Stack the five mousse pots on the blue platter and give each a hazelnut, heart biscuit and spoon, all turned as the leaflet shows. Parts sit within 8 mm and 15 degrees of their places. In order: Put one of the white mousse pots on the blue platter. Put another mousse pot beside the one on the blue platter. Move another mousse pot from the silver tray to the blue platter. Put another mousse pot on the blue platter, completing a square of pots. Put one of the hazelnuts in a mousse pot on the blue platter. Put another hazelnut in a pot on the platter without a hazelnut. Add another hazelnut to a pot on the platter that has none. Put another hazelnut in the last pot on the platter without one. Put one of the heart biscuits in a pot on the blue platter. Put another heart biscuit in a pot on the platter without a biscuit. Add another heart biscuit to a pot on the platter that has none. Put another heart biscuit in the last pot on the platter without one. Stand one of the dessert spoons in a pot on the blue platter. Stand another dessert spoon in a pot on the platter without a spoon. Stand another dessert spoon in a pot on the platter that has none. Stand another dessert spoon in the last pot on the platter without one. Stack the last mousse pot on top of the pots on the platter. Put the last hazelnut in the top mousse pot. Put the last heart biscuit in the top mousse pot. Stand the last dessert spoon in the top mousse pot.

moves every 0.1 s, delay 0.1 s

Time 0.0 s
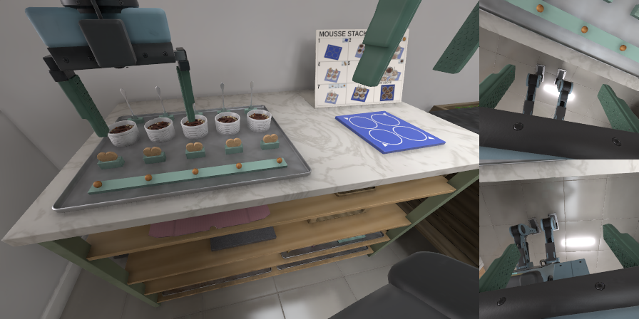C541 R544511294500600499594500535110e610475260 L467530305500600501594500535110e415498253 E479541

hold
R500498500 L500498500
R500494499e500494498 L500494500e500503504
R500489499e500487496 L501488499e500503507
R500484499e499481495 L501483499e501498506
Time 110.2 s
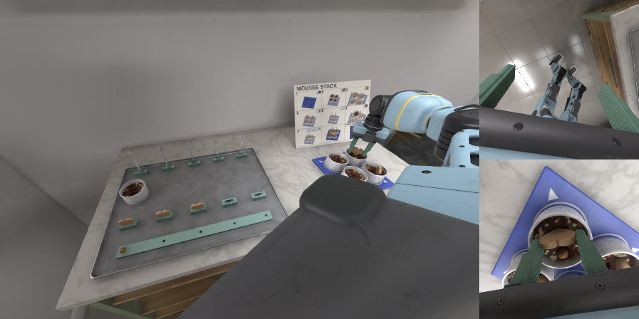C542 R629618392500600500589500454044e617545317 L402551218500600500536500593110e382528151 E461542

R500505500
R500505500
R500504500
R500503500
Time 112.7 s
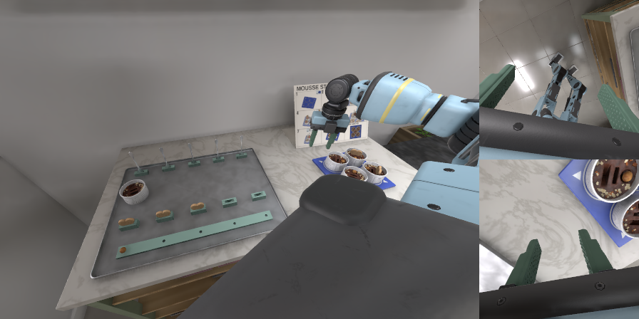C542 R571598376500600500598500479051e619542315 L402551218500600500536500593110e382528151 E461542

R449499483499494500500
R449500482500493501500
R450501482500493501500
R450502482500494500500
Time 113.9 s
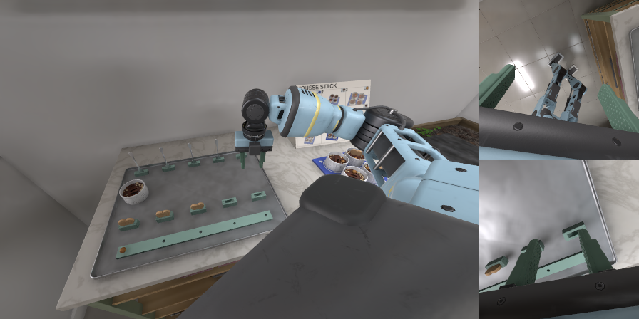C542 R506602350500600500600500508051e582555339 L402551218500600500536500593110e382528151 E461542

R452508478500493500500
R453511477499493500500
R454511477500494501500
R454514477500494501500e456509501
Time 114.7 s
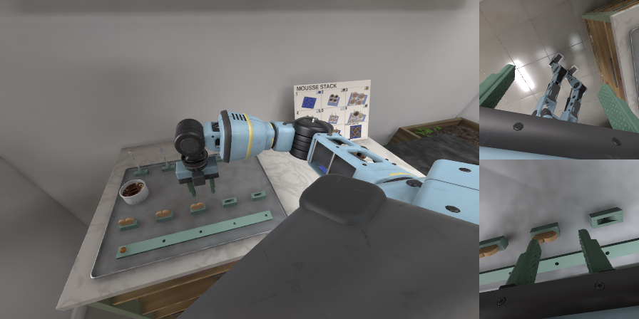C542 R468614331500600500597500526051e545565341 L402551218500600500536500593110e382528151 E461542

R488518493
R496511497
hold
hold
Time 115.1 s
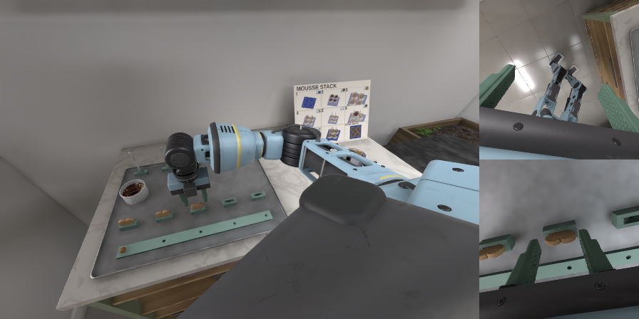C542 R465619329500600499596500527051e541568340 L402551218500600500536500593110e382528151 E461542

hold
R500508502
R500515503
R501516501501500500500
R501511500501500500500
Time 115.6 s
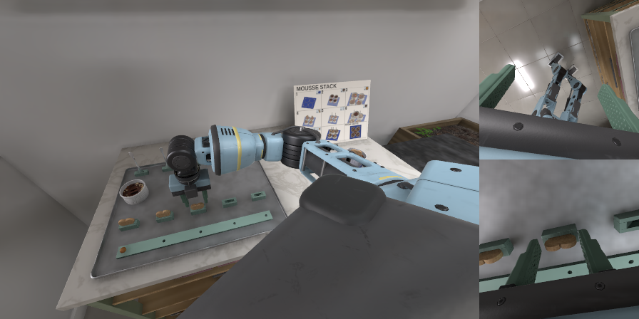C542 R465623329500600500596500526051e542570339 L402551218500600500536500593110e382528151 E461542

R500505500
hold
hold
R500500500500500500492
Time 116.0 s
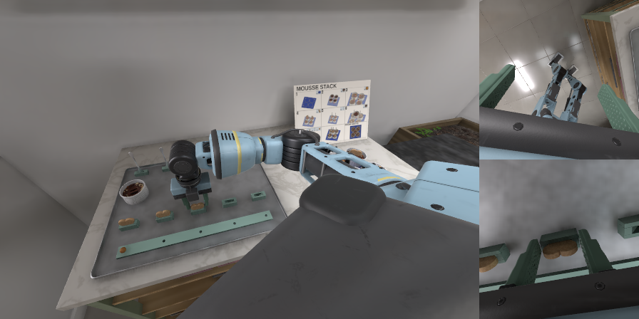C542 R465625329500600500596500526051e542570339 L402551218500600500536500593110e382528151 E461542

hold
hold
R500501500500500500497
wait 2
R500490500500500500496
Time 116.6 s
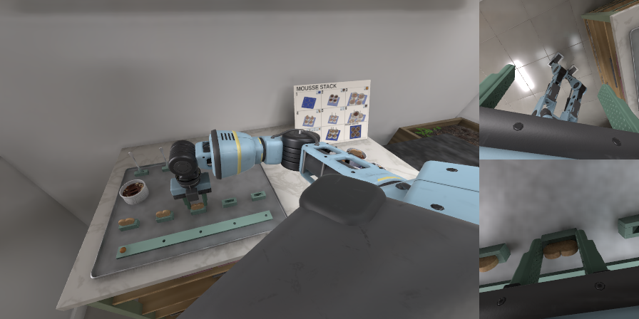C542 R465625329500600500596500526044e542570339 L402551218500600500536500593110e382528151 E461542

R502479500500500500508
R511471502500503500500
R523471505500505500500e522484508
R537473508499507500500
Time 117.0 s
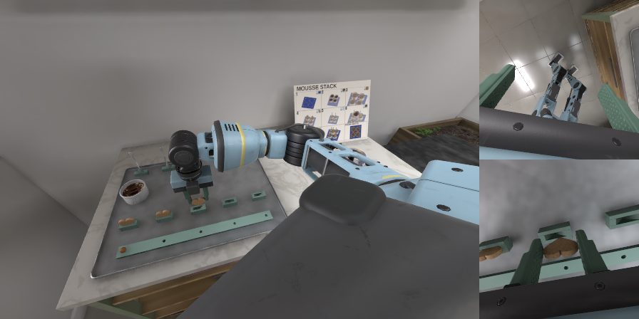C542 R470614330500600501597500523044e547565341 L402551218500600500536500593110e382528151 E461542

R547477510499508500500
R552481511500508500500
R554484511500508499500
R554487511499508499500
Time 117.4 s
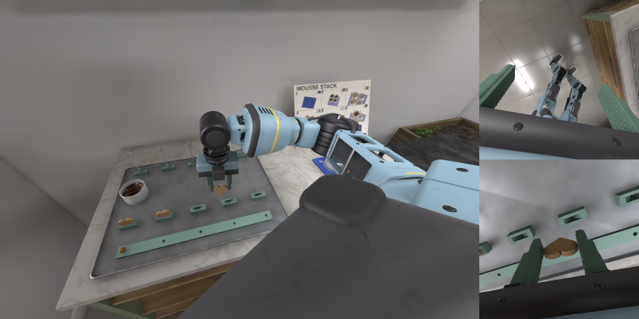C542 R491606335499600500599501511044e568560342 L402551218500600500536500593110e382528150 E461542

R554488511499508499500
R555490511500508499500e555483485
R555491511500508500500
R555492511500508500500
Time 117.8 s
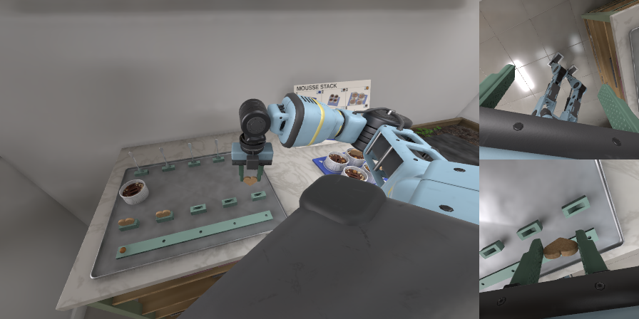C542 R515601340500600500600500499044e593553335 L402551218500600500536500593110e382528150 E461542

R555493511500508500500
R555493511500507500500
R555495512500507499500
R556496512500508499500
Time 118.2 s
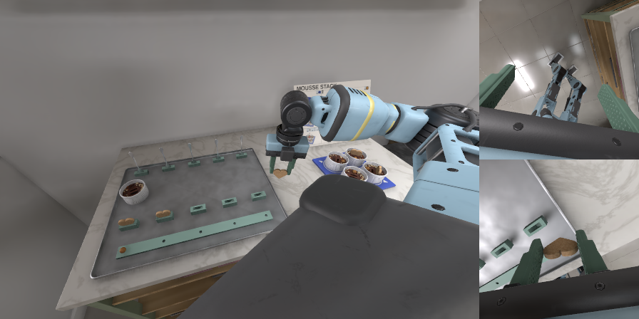C542 R539598345500600500599500487044e613545321 L402551218500600500536500593110e382528151 E461542

R556497511500508500500
R556498511500508500500
R556499511500508499500e524485464
R556501512500508499500e519488467
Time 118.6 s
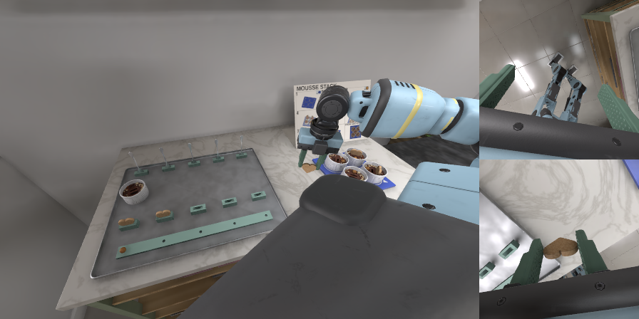C542 R564598350500600500597500475044e626537304 L402551218500600500536500593110e382528151 E461542

R555502511500508500500e516489469
R555505510500508500500e512490473
R556507511501508499500e509492477
R555511511500508499500
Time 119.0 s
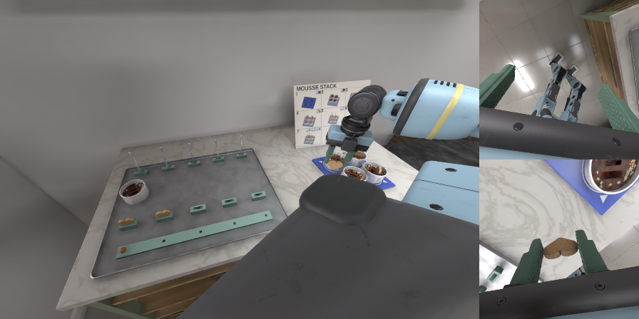C542 R588600355500600500593500463044e632532292 L402551218500600500536500593110e382528151 E461542

R552514511500508500500
R546520510500508500500
R539526508501507499500
R525526505
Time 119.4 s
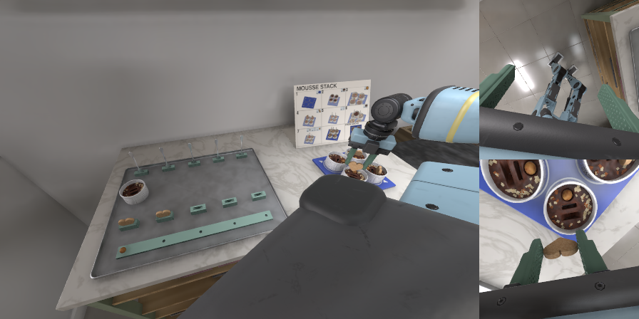C542 R608608359500600500588500453044e633531289 L402551218500600500536500593110e382528150 E461542

R512522502
R503512500
R500504500
hold
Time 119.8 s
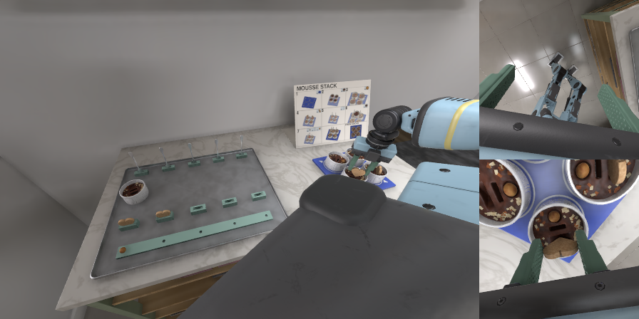C542 R611615360500600500588500452044e633532290 L402551218500600500536500593110e382528151 E461542

hold
R499501500
R499502499500501500500
R499503499
R499504500
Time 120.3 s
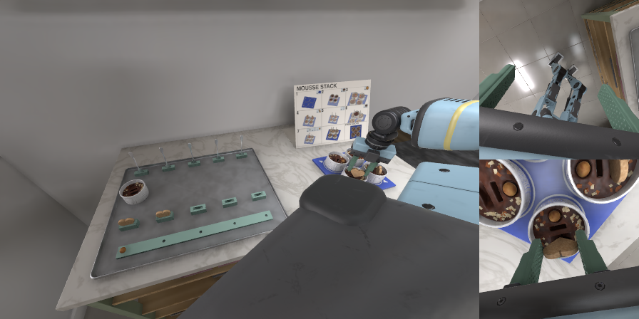C542 R611615359500600500587500451044e633532290 L402551218500600500536500593110e382528151 E461542

R500506500
R500506500
R500505500
R500504500
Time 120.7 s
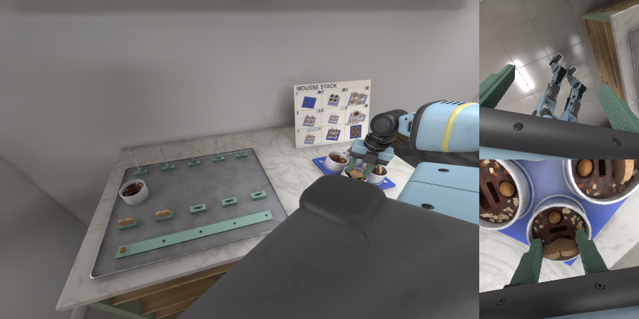C542 R611618359500600500587500451044e632532291 L402551218500600500536500593110e382528150 E461542

hold
hold
hold
R500503500
R500505500
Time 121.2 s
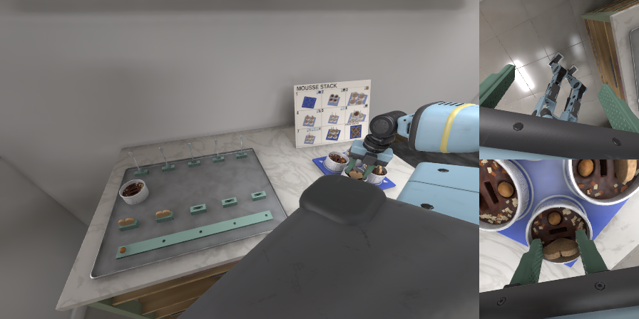C542 R611619359500600500587500451044e632533291 L402551218500600500536500593110e382528151 E461542

R500505500
R500504500e501505500
Re501504500
R500501501500500500510
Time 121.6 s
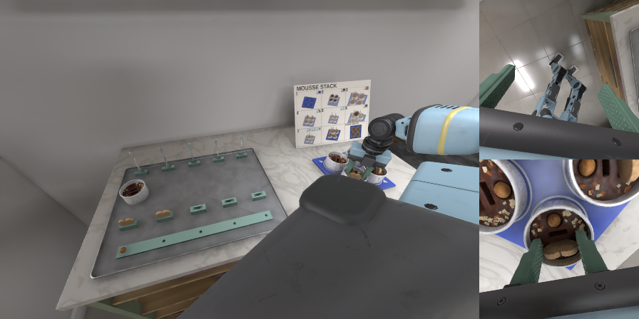C542 R611621360500600500587500451044e632534292 L402551218500600500536500593110e382528151 E461542

R500501500499500500503
hold
hold
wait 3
R500489500
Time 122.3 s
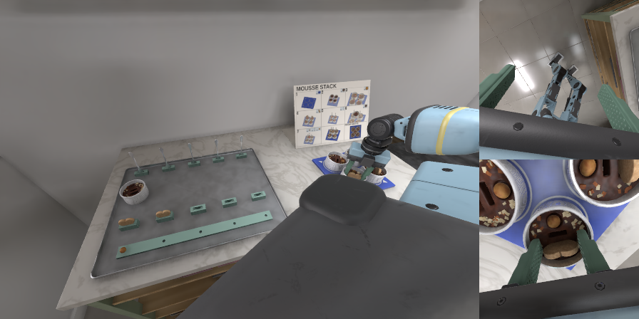C542 R611621360500600499587500451047e632534292 L402551218500600500536500593110e382528151 E461542

R499477500
R496467499501498500500
R490462497500496500500
R478461495500494501500
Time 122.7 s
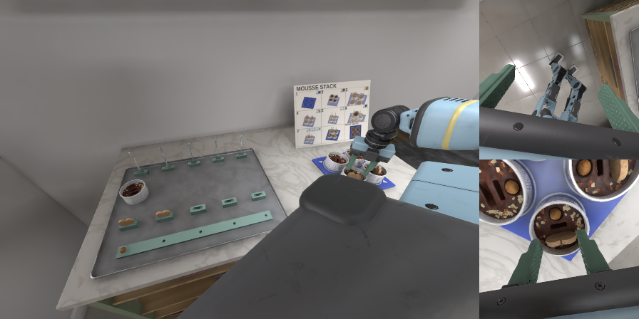C542 R609610359500600500588500453047e633531289 L402551218500600500536500593110e382528151 E461542

R466462493500493501500e500499498
R456468491500494500500e499504504
R450475490499494500504
R448481490499493500500
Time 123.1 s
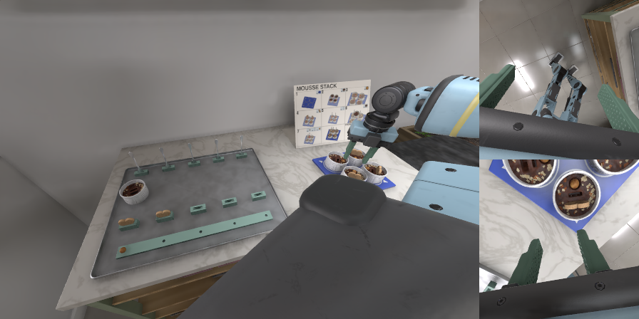C542 R594594356500600500592500462048e633531290 L402551218500600500536500593110e382528151 E461542

R447486489500493500500
R445489489500494501500
R444492488499494501500
R445495488499494500500
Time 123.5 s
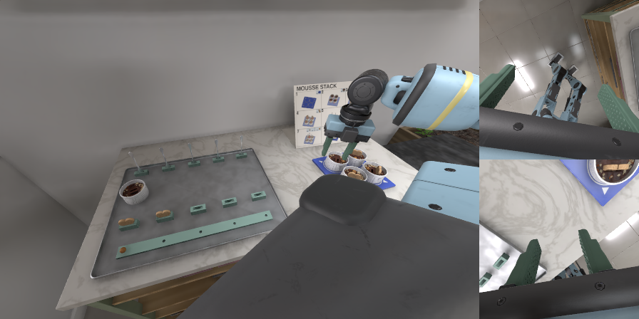C542 R570588351500600500596500471051e628535301 L402551218500600500536500593110e382528151 E461542

R445496489500493500500
R444498489500493501500
R444500488500494501500
R444501488500494500500
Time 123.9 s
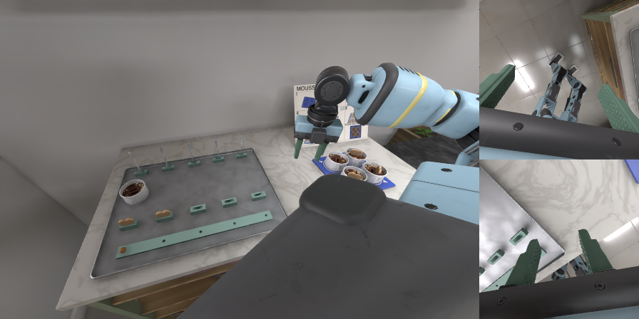C542 R546587345500600500598500481051e616543319 L402551218500600500536500593110e382528151 E461542

R444502488499493500500e454520539
R445504489499493501500
R445505489500494501500
R445506488500494500500
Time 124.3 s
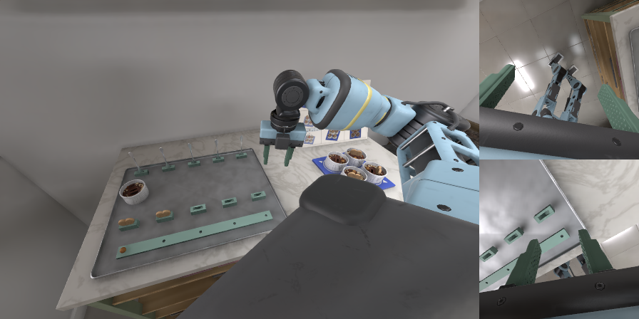C542 R522588340500600500600500491051e594552334 L402551218500600500536500593110e382528151 E461542

R445506488500493500500
R444508488500493501500e446505517
R445510488500494501500e448499513
R446510489500494500500e447501509
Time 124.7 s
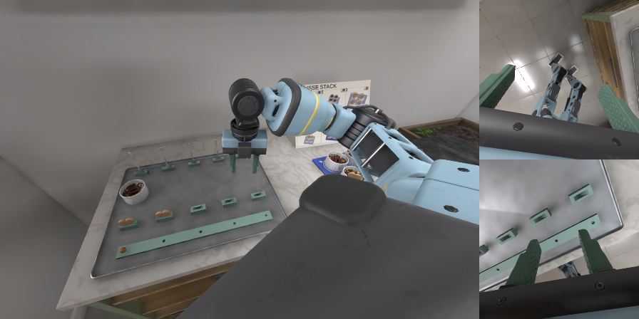C542 R498591335500600500600500501051e570555342 L402551218500600500536500593110e382528151 E461542

R446512488500493500500
R446513488501493501500
R447515489500494501500
R448517489500494501500
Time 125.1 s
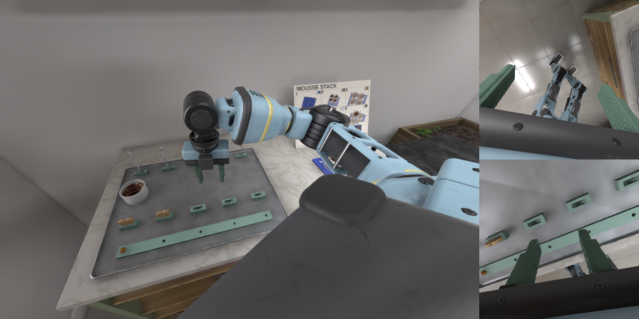C542 R475596330500600500599500511051e546558343 L402551218500600500536500593110e382528151 E461542

R449519489500493501500
R450522489500493500500
R451525490500494500500e456506484
R456529491501494501500e462507483
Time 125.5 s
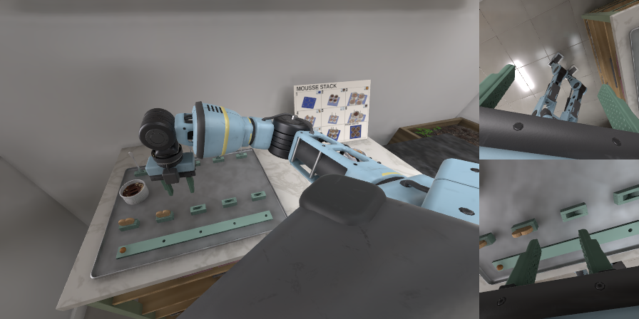C542 R452605325501600499598500520051e525561337 L402551218500600500536500593110e382528151 E461542

R464530493501494501500e469510483
R478528496e481511488
R489523499e492510493
R497514501e499506497
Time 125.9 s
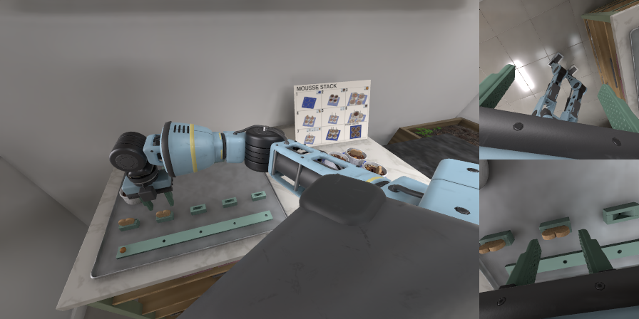C542 R439616322501600500596499527051e515565331 L402551218500600500536500593110e382528151 E461542

hold
hold
hold
R500508501
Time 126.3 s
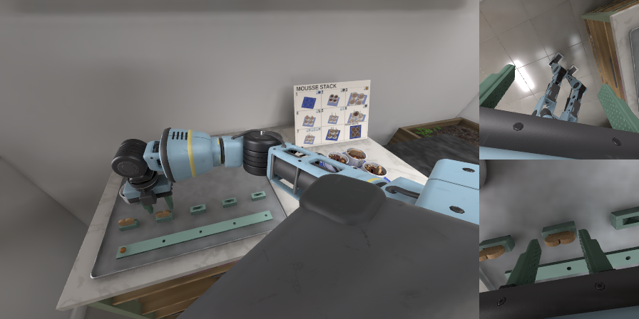C542 R438619322500600500596500527051e515566331 L402551218500600500536500593110e382528151 E461542

R500516501
R500517501
R500511501
R500505500
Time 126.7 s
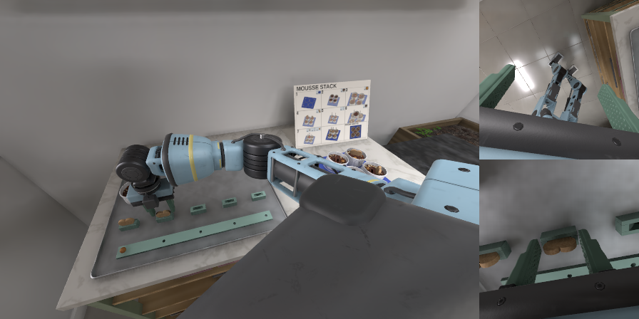C542 R438625322500600500596500526051e516569330 L402551218500600500536500593110e382528151 E461542

hold
hold
R500500500500500500492
hold
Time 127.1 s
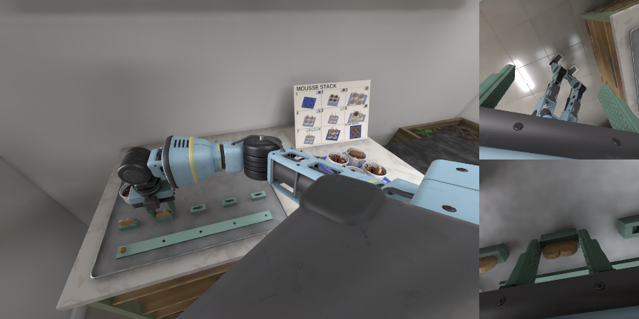C542 R438625322500600500596500526047e516569330 L402551218500600500536500593110e382528151 E461542

hold
R500500500500500500497
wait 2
R500490500500500500496
R502479501500501500508
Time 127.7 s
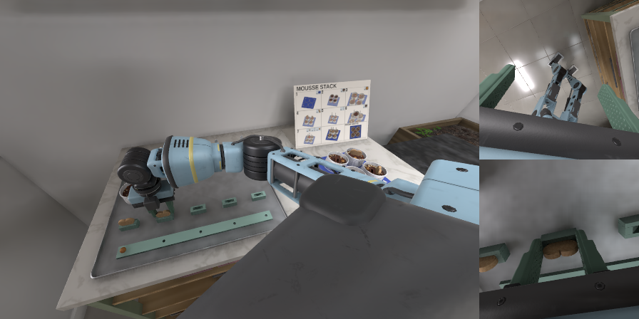C542 R438624322500600500596500526044e516568330 L402551218500600500536500593110e382528151 E461542

R510472504500506500500
R520472507499512500500
R532475513499517500500e531490517
R542479516500519500500
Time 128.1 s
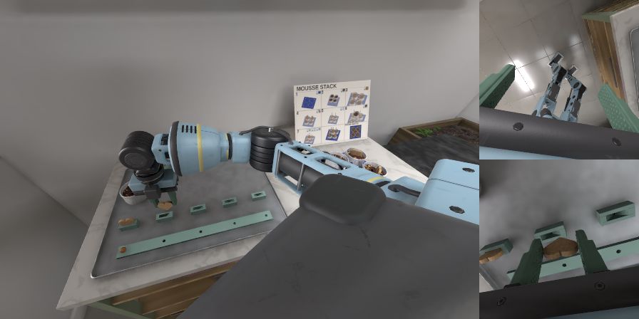C542 R447612326499600500599501510044e524564336 L402551218500600500536500593110e382528151 E461542

R547482518500519500500
R549485518499519499500
R549486518499520499500
R549488518500520499500
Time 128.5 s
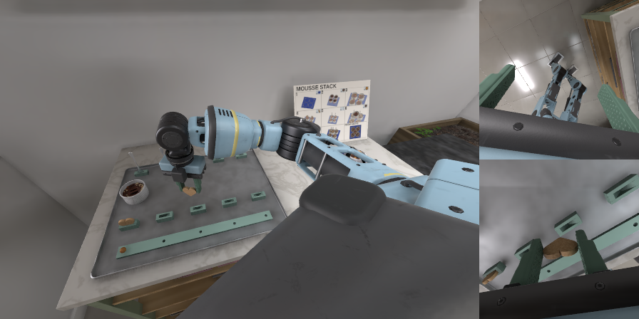C542 R467605334499600500598501481044e544563342 L402551218500600500536500593110e382528151 E461542

R550490518500520499500e549493505
R550491519500520500500e550491502
R550492519500519500500e550492499
R550493519499519499500e549492495
